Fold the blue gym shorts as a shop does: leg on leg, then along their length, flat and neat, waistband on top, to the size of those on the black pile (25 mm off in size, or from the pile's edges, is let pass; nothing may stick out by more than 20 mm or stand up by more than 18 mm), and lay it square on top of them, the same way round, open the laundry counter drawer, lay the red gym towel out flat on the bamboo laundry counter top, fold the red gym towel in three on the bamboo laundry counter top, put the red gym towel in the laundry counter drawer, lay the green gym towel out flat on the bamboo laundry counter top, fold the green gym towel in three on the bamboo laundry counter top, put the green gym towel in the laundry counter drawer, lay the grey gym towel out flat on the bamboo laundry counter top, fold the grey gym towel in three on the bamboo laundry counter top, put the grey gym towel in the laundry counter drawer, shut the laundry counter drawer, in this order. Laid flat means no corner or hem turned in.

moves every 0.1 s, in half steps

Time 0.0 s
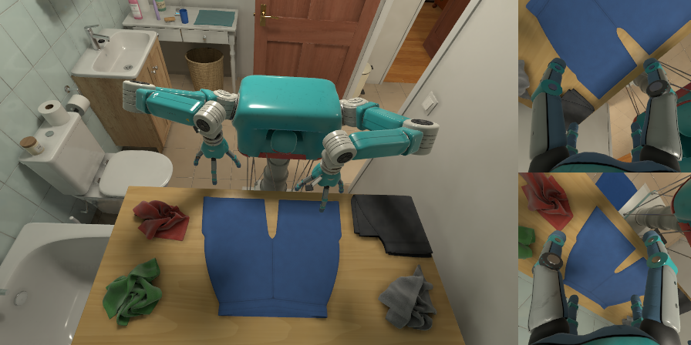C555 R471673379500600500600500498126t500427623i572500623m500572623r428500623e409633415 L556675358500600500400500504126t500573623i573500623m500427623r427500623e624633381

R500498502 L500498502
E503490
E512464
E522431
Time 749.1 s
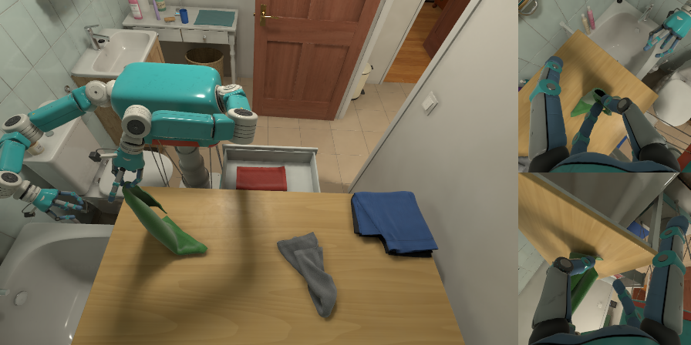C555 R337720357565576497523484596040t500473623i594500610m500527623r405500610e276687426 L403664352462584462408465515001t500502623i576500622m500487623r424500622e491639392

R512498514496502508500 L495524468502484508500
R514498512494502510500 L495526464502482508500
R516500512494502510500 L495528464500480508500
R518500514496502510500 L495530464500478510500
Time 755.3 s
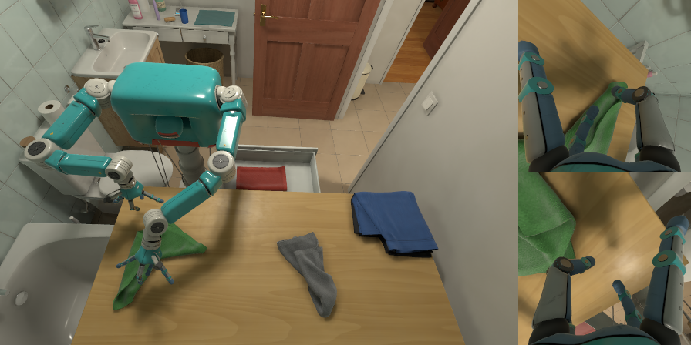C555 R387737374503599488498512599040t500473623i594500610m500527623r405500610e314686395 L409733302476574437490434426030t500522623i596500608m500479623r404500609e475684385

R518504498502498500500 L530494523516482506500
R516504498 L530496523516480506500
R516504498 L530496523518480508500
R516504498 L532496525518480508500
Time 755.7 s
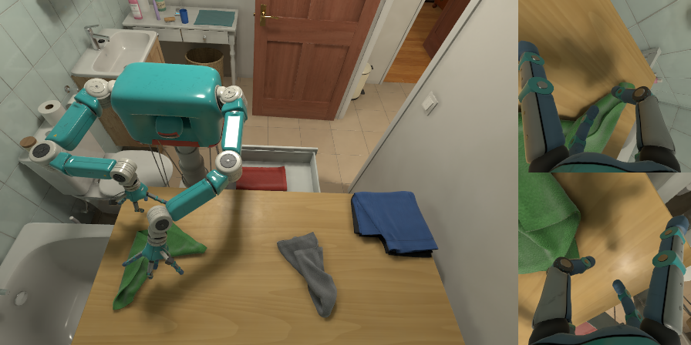C555 R390738373503599489497511599040t500473623i594500610m500527623r405500610e317687394 L416733306480580444505444417030t500522623i596500608m500479623r404500609e481683385

R516504496500500502500 L531496527518480508500
R516502498 L531498527520478508500
R514502498 L534496525520478508500
R512502498502500500500 L532496525520478508500
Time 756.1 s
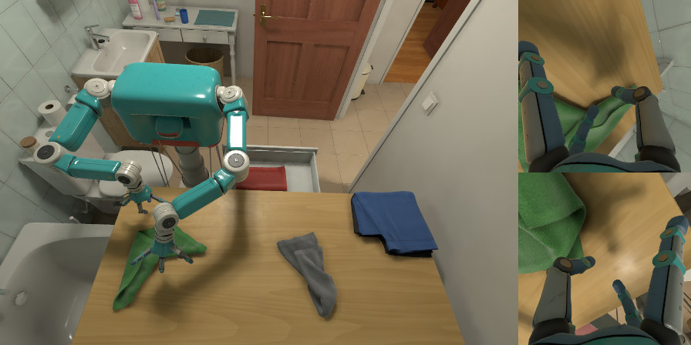C555 R394740372502599489497511599040t500473623i594500610m500527623r405500610e321688393 L423733312483587453522457412030t500522623i596500608m500479623r404500609e487683385

R512504498 L532496525520476508500
R512504498 L534496525520476508500
R512502498 L534496523520478508500
R514502498500498502500 L534498523520478508500
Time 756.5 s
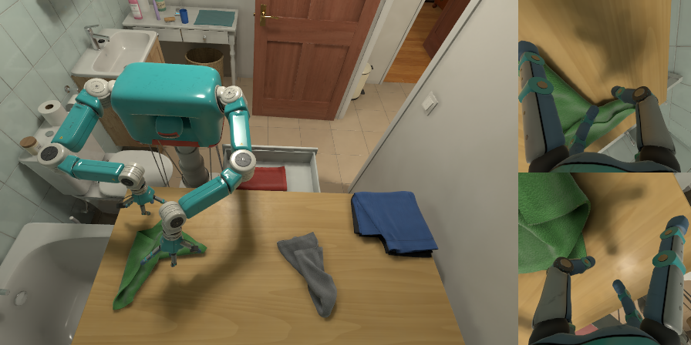C555 R396741371502600490497510599040t500473623i594500610m500527623r405500610e324689392 L431733317485592464540472413030t500522623i596500608m500479623r404500609e492682386

R512504498 L532498523520476508500
R512504498502500500500 L532496521520476508500
R512504498502500500500 L530496521520476508500
R512504498 L530498521520476508500
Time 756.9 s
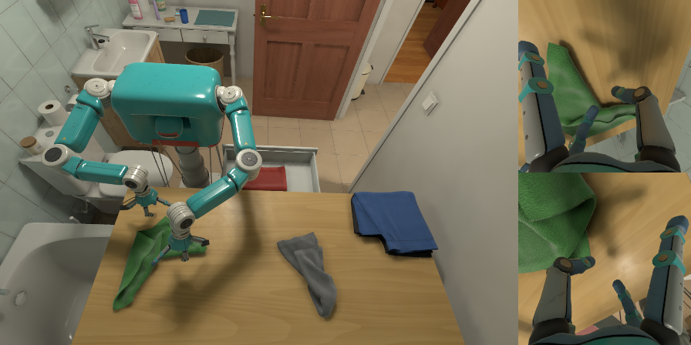C555 R399742370501600492496508600040t500473623i594500610m500527623r405500610e327689391 L437733321484596475557488418030t500522623i596500608m500479623r404500609e497683387

R514506498 L530498519518476506500
R514506498 L526500518516474502500
R512506496 L526504518514474500500
R512506496 L524508516512474500500
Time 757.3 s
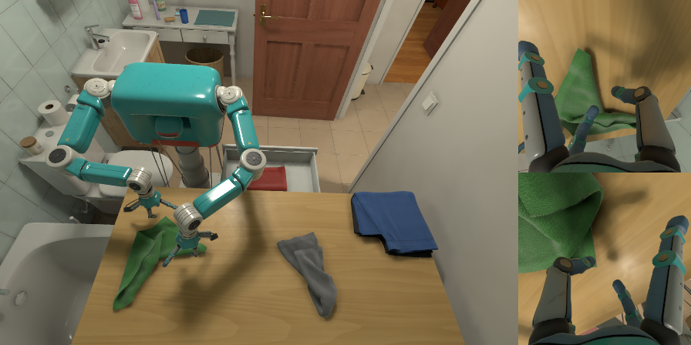C555 R402744369501600492496508600040t500473623i594500610m500527623r405500610e330690391 L444734325485598484572500430030t500522623i596500608m500479623r404500609e501683388

R514506498 L524512514512474500500
R512506498 L524514514512474498500
R512506498 L524516514512474498500
R512506498 L520518514512476500500
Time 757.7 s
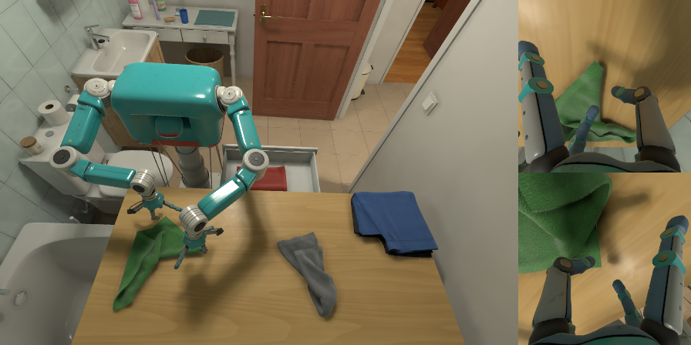C555 R405746369501600491496509600040t500473623i594500610m500527623r405500610e334691391 L449738328488599491584505446030t500522623i596500608m500479623r404500609e503685388

R510506498 L520518512512476500500
R510506500 L518518510510478500500
R510506500 L516520510510478500500
R510506498 L516518510510480498500
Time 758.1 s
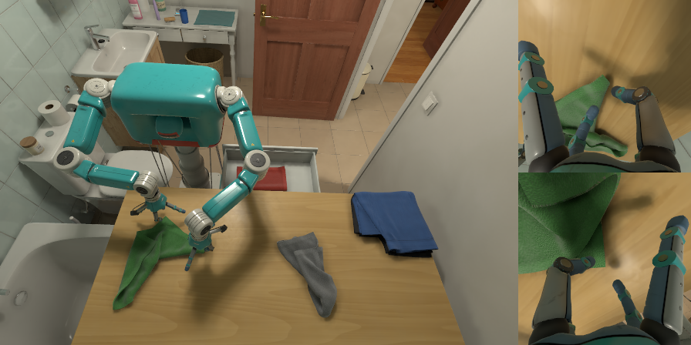C555 R407748368501600491496509600040t500473623i594500610m500527623r405500610e336692391 L453742331489599497592509463030t500522623i596500608m500479623r404500609e504687389

R508504498 L514516508508482498500
R506504500 L512516508508484500500
R506504500 L512514508508484500500
L508506506504490500500
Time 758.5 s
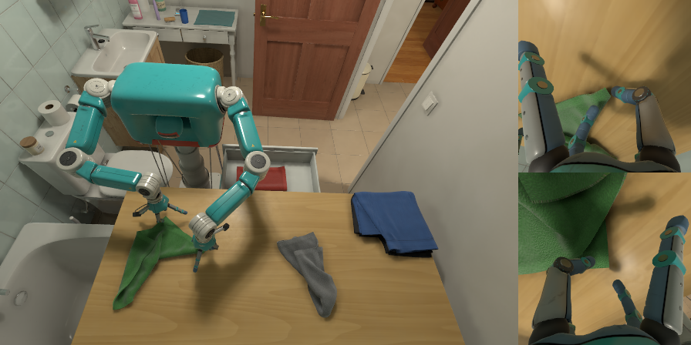C555 R409750367501600491496509600040t500473623i594500610m500527623r405500610e338693391 L456747332490599502596511476030t500522623i596500608m500479623r404500609e505689390

R502498500
hold
hold
R500498502500498500500 L500498502500496504500
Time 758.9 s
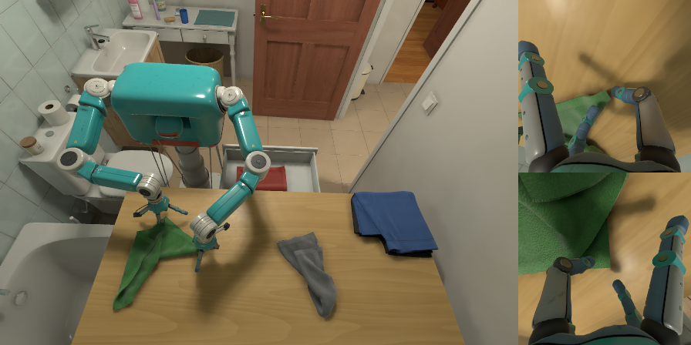C555 R409750367501600491496509600040t500473623i594500610m500527623r405500610e338693391 L456747333489599503597511477030t500522623i596500608m500479623r404500609e505689390

L500498504500490508500
R498500500500496500500 L502500504502486512500
R498502500500494502500 L502500504502484514500
R498504500 L502502504502482516500
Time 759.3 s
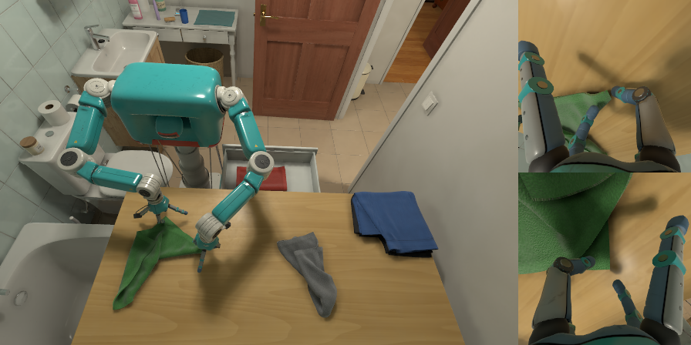C555 R409751367500600492493508599040t500473623i594500610m500527623r405500610e338693391 L456747333480598502597520488030t500522623i596500608m500479623r404500609e508691391

R500504502500496500500 L502504504502482516500
R500504502500494500500 L502508504502482514500
R500506502498494500500 L502508504500484512500
R500508502 L498512502500492508500
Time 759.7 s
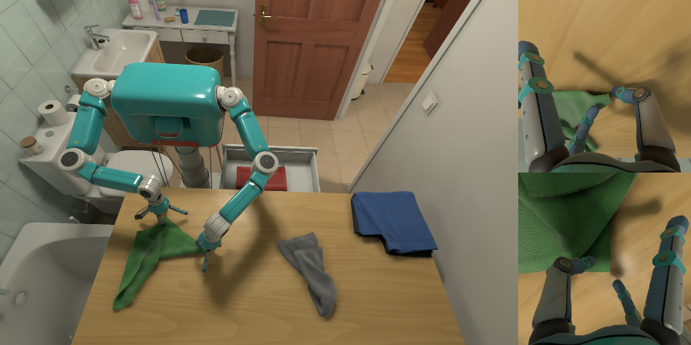C555 R409753367500600491489509599040t500473623i594500610m500527623r405500610e338694391 L456750333470595500595530500030t500522623i596500608m500479623r404500609e512694394

R500508502 L496514502500498504500
R500508502 L496516502
R500506502 L496516502
R500502502 L496510502
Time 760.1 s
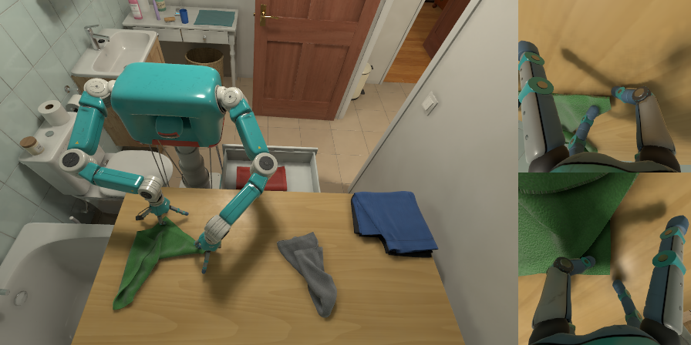C555 R409755367501600491489509599040t500473623i594500610m500527623r405500610e338695392 L455754333469595500595531501030t500522623i596500608m500479623r404500609e512697394

hold
hold
L502496502
hold
hold
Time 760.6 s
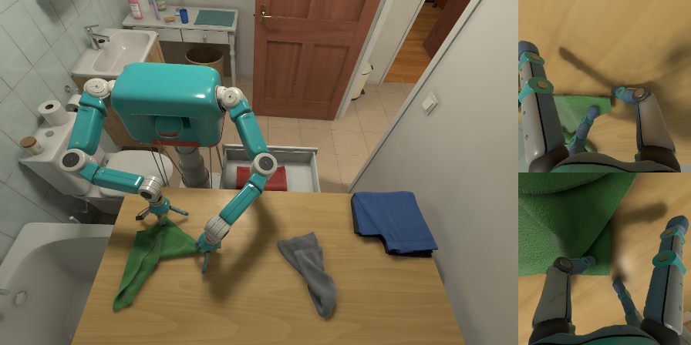C555 R409755367501600491489509599040t500473623i594500610m500527623r405500610e338695392 L455754333469595500595531501030t500522623i596500608m500479623r404500609e511697394

hold
R500500502
R500502500
R500504500
R500504502
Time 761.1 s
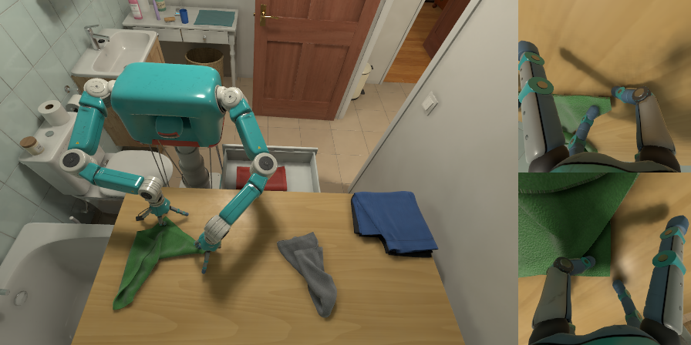C555 R409755367501600491489509599040t500473623i594500610m500527623r405500610e338695392 L455754333469595500595531501030t500522623i596500608m500479623r404500609e511697394

R500506502
hold
Rm500501501
R500504500500500500500
Rm500502501
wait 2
Rm500502502
Rt500501500
hold
Rm500503502
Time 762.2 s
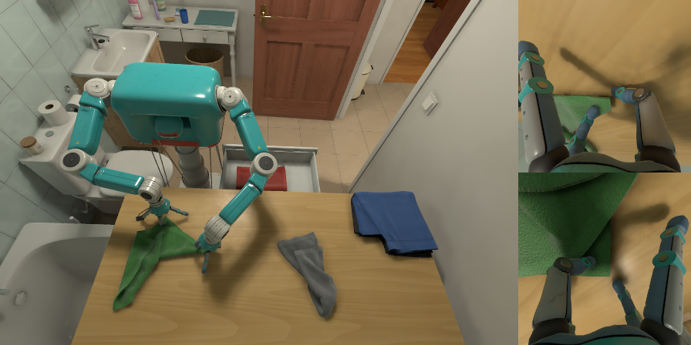C555 R409755367501600492489508599039t500474623i594500610m500526623r405500610e338695392 L455754334469595500595531501030t500522623i596500608m500479623r404500609e511697394

Rt500505500i502500498m500496501r498500498
R500504500t500505500
Rt500506500
R500504500t500506500m500495500r498500498
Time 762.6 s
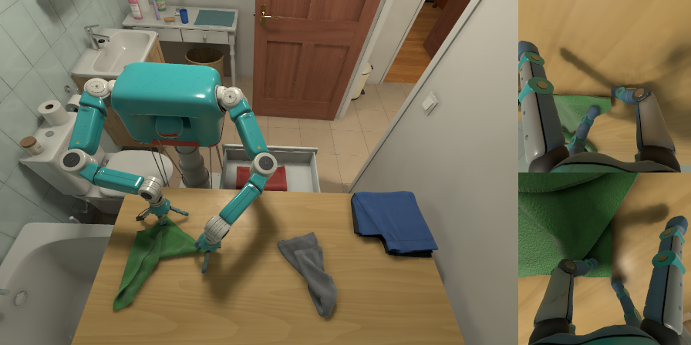C555 R409755367501600492489508599031t500479624i594500611m500523623r406500610e339695392 L455754334469595500595531501030t500522623i596500608m500479623r404500609e511697394

Rt500506500m500495500
Rt500506499m500495500
Rt500506499m500496500
Rt500506499m500496500
